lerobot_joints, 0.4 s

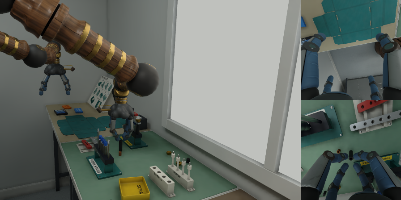R joints 36 61 -93 83 61 -84 53, 718 -151 82, 0 0 -100, 100 -6 0, 31, tips 0 -25 179, 25 0 179, 0 25 178, -25 0 179. L joints -12 65 63 64 -55 -100 47, 823 447 240, 0 0 -100, 0 -100 0, 195, tips 0 110 179, 110 0 179, 0 -110 179, -110 0 179. Torso joints 535. Camera -233 -817 520, 87 46 -20, 47 -88 4
{"right_j1.pos": 36.2, "right_j2.pos": 60.5, "right_j3.pos": -93.0, "right_j4.pos": 83.4, "right_j5.pos": 60.6, "right_j6.pos": -84.0, "right_j7.pos": 53.1, "right_grip.pos": 16, "right_thumb_x.pos": 0.0, "right_thumb_y.pos": -25.3, "right_thumb_z.pos": 179.0, "right_index_x.pos": 25.0, "right_index_y.pos": -0.5, "right_index_z.pos": 178.6, "right_middle_x.pos": -0.3, "right_middle_y.pos": 25.1, "right_middle_z.pos": 178.5, "right_ring_x.pos": -24.8, "right_ring_y.pos": 0.2, "right_ring_z.pos": 178.6, "left_j1.pos": -11.7, "left_j2.pos": 64.7, "left_j3.pos": 63.3, "left_j4.pos": 63.7, "left_j5.pos": -55.0, "left_j6.pos": -99.8, "left_j7.pos": 47.3, "left_grip.pos": 100, "left_thumb_x.pos": 0.0, "left_thumb_y.pos": 109.7, "left_thumb_z.pos": 178.9, "left_index_x.pos": 109.8, "left_index_y.pos": 0.0, "left_index_z.pos": 178.8, "left_middle_x.pos": 0.0, "left_middle_y.pos": -109.8, "left_middle_z.pos": 178.8, "left_ring_x.pos": -109.8, "left_ring_y.pos": 0.0, "left_ring_z.pos": 178.8, "t1.pos": 535.4}

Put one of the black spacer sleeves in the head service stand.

{"right_j1.pos": 35.6, "right_j2.pos": 58.9, "right_j3.pos": -93.5, "right_j4.pos": 80.9, "right_j5.pos": 59.2, "right_j6.pos": -82.2, "right_j7.pos": 52.0, "right_grip.pos": 16, "right_thumb_x.pos": 0.0, "right_thumb_y.pos": -24.9, "right_thumb_z.pos": 179.1, "right_index_x.pos": 25.1, "right_index_y.pos": -0.5, "right_index_z.pos": 178.6, "right_middle_x.pos": -0.3, "right_middle_y.pos": 24.7, "right_middle_z.pos": 178.5, "right_ring_x.pos": -24.2, "right_ring_y.pos": -0.2, "right_ring_z.pos": 178.4, "left_j1.pos": -11.7, "left_j2.pos": 64.7, "left_j3.pos": 63.3, "left_j4.pos": 63.6, "left_j5.pos": -55.0, "left_j6.pos": -99.8, "left_j7.pos": 47.3, "left_grip.pos": 100, "left_thumb_x.pos": 0.0, "left_thumb_y.pos": 109.7, "left_thumb_z.pos": 178.9, "left_index_x.pos": 109.8, "left_index_y.pos": 0.0, "left_index_z.pos": 178.8, "left_middle_x.pos": 0.0, "left_middle_y.pos": -109.8, "left_middle_z.pos": 178.8, "left_ring_x.pos": -109.8, "left_ring_y.pos": 0.0, "left_ring_z.pos": 178.8, "t1.pos": 535.3}
